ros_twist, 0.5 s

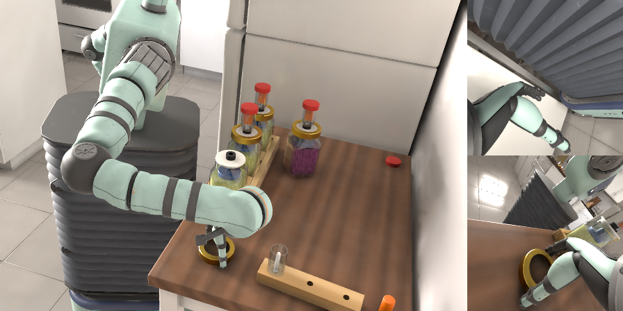R 237 -517 835, -1 1 -100, -25 97 1, 81, tips 13 -11 103, 18 89 104, 3 90 105. L 52 285 513, 0 0 -100, -65 76 0, 81, tips 13 10 103, 18 -89 104, 3 -89 105. Base. Camera 183 -1212 1521, 9 83 -55, 100 -5 8

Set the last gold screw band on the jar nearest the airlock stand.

right_twist: {linear: {x: 0.000, y: 0.000, z: 0.000}, angular: {x: 0.00, y: 0.00, z: 0.00}}
right_gripper: {position: 0.073}
right_thumb: {thumb_x: 0.000, thumb_y: 0.015, thumb_z: 0.002}
right_index: {index_x: 0.000, index_y: -0.005, index_z: 0.001}
right_middle: {middle_x: 0.000, middle_y: -0.019, middle_z: 0.001}
left_twist: {linear: {x: 0.000, y: 0.000, z: 0.000}, angular: {x: 0.00, y: 0.00, z: 0.00}}
left_gripper: {position: 0.081}
left_thumb: {thumb_x: 0.000, thumb_y: 0.000, thumb_z: 0.000}
left_index: {index_x: 0.000, index_y: 0.000, index_z: 0.000}
left_middle: {middle_x: 0.000, middle_y: 0.000, middle_z: 0.000}
cmd_vel: {linear: {x: 0.000, y: 0.000}, angular: {z: 0.000}}
